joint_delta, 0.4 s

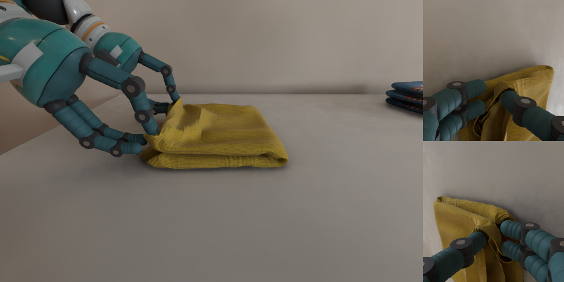R joints 135 -10 -108 55 115 -107 -8, 391 94 847, 6 -69 -72, 0 72 -69, 14, tips 0 -16 145, 12 15 146, -12 15 147. L joints 87 68 -65 97 -65 49 -53, 549 93 848, 8 -69 -72, -1 -72 69, 14, tips 0 16 146, 12 -15 147, -12 -15 147. Torso joints 394. Base. Head 0 29. Camera 188 0 946, 88 0 -48, 0 -100 0

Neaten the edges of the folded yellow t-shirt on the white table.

R524515547495498524496505t500498500i500502500m500502500 L551536485520466562553505t500502500i500498500m500498500 B500500500
